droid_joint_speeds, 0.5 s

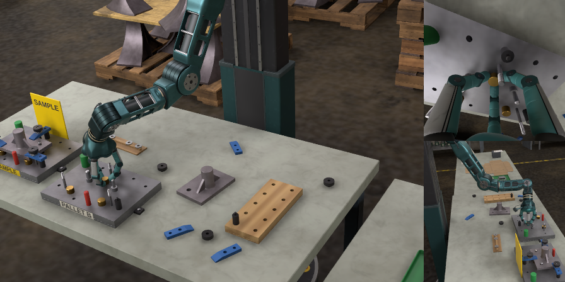R joints 14 22 71 -40 -90 -95, 480 -172 42, 0 0 -100, 18 98 0, 20, tips 0 -18 151, 15 9 151, -16 9 152. Torso joints 811. Base. Camera 1520 1020 1080, -68 -51 -52, -56 82 -8

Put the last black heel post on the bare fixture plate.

[0.00, 0.00, 0.00, 0.00, 0.00, 0.00, 0.77, 0.000, -0.014, 0.002, 0.012, 0.009, 0.003, -0.012, 0.008, 0.001, 0.000, 0.000, 0.000, 0.000]
